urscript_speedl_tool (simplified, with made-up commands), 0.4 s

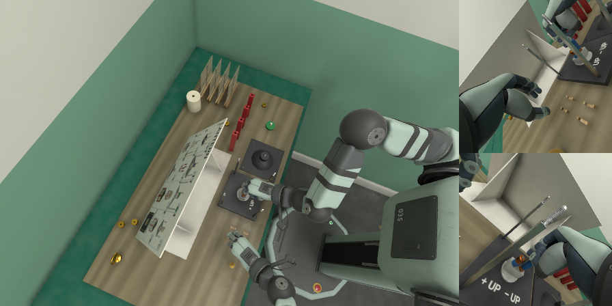R 124 777 174, -31 94 10, -84 -33 43, 0, tips 18 37 68, 14 40 104, 5 37 62, -8 34 56. L 89 771 17, -21 95 23, 64 31 -70, 30, tips 12 -18 105, 20 -60 106, 6 -60 106, -8 -34 55. Base. Camera 880, 8 92 38, 100 -8 0

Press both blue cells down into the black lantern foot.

right: speedl(in_tool([-0.006, -0.007, 0.020, 0.00, 0.00, 0.00]), a=5)
right: rq_move(255)
right: set_thumb([0.000, 0.000, 0.000])
right: set_index([0.000, 0.000, 0.000])
right: set_middle([0.000, 0.000, 0.000])
right: set_ring([0.000, 0.000, 0.000])
left: speedl(in_tool([0.000, 0.000, 0.000, 0.00, 0.00, 0.00]), a=5)
left: rq_move(161)
left: set_thumb([0.000, 0.000, 0.000])
left: set_index([0.000, 0.000, 0.000])
left: set_middle([0.000, 0.000, 0.000])
left: set_ring([0.000, 0.000, 0.000])
set_base([0.000, 0.000, 0.000])
